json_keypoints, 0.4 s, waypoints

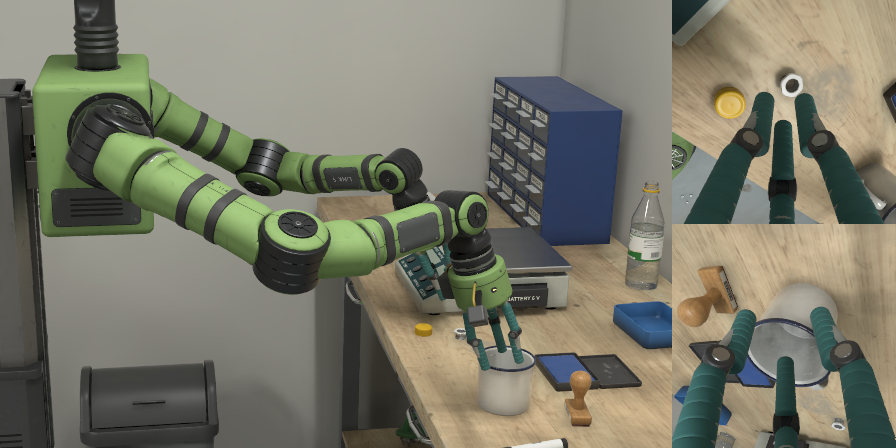R 624 -275 106, 32 -3 -95, -93 -22 -30, 44. L 623 43 85, 38 -6 -92, 91 -14 39, 18. Camera 127 -1727 790, 16 94 -31, 99 -16 2
{"right": {"points": [586.2, -271.6, 219.4, 653.8, -268.2, 115.2, 594.2, -282.1, 95.9]}, "left": {"points": [577.7, 50.4, 196.1, 640.8, 40.8, 92.7, 605.9, 46.1, 78.0]}}

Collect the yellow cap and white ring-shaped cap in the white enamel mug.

{"right": {"points": [598.4, -272.2, 177.8, 665.4, -268.9, 73.2, 605.7, -282.9, 54.3]}, "left": {"points": [578.1, 50.3, 195.9, 641.2, 40.7, 92.5, 606.2, 46.0, 77.8]}}
